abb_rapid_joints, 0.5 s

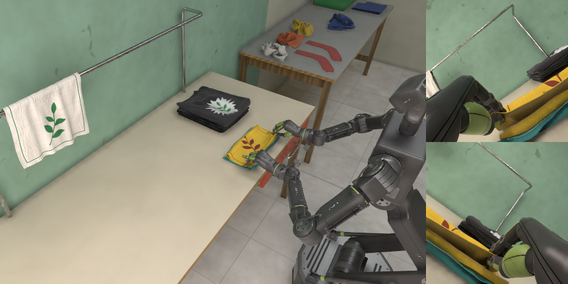R joints 36 38 -64 109 -38 -54 87, 572 -113 847, 78 9 -62, 62 7 78, 0, tips 17 41 125, 22 51 126, 8 50 126, -13 47 122, -28 49 110. L joints 35 42 -63 110 -40 -53 90, 574 140 848, 79 -8 -61, -61 6 -79, 0, tips 14 -43 124, 21 -51 126, 5 -49 126, -12 -47 121, -28 -88 110. Torso joints 340. Base. Camera 74 1301 1968, 41 -66 -63, -84 -55 3
T_ROB_R: MoveAbsJ [36.3,38.3,-64.4,109.4,-38.4,-54.4,87.0], vmax, fine, tool0;
T_ROB_R: g_MoveTo 0.0;
T_ROB_R: Set_thumb [16.7,40.9,124.8];
T_ROB_R: Set_index [21.7,51.3,126.0];
T_ROB_R: Set_middle [7.9,49.7,126.1];
T_ROB_R: Set_ring [-12.6,47.3,121.5];
T_ROB_R: Set_little [-27.8,49.3,109.6];
T_ROB_L: MoveAbsJ [35.1,41.7,-62.8,109.7,-39.6,-52.5,89.6], vmax, fine, tool0;
T_ROB_L: g_MoveTo 0.0;
T_ROB_L: Set_thumb [14.4,-43.3,124.2];
T_ROB_L: Set_index [21.3,-51.0,125.9];
T_ROB_L: Set_middle [4.9,-48.7,126.0];
T_ROB_L: Set_ring [-12.4,-46.7,121.3];
T_ROB_L: Set_little [-28.0,-88.0,109.6];
Set_torso [339.9];
Set_base [0.0,0.0,0.0];

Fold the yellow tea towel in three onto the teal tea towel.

T_ROB_R: MoveAbsJ [35.7,39.1,-63.8,110.1,-40.0,-54.0,88.0], vmax, fine, tool0;
T_ROB_R: g_MoveTo 22.8;
T_ROB_R: Set_thumb [15.4,24.5,124.1];
T_ROB_R: Set_index [21.4,68.1,126.1];
T_ROB_R: Set_middle [4.1,64.7,125.0];
T_ROB_R: Set_ring [-12.6,65.2,121.4];
T_ROB_R: Set_little [-28.8,70.6,110.6];
T_ROB_L: MoveAbsJ [34.7,42.0,-62.3,110.5,-40.7,-52.6,90.1], vmax, fine, tool0;
T_ROB_L: g_MoveTo 23.1;
T_ROB_L: Set_thumb [15.2,-24.5,124.9];
T_ROB_L: Set_index [21.1,-67.5,126.9];
T_ROB_L: Set_middle [4.3,-67.4,125.5];
T_ROB_L: Set_ring [-13.4,-64.6,121.8];
T_ROB_L: Set_little [-27.0,-71.1,108.9];
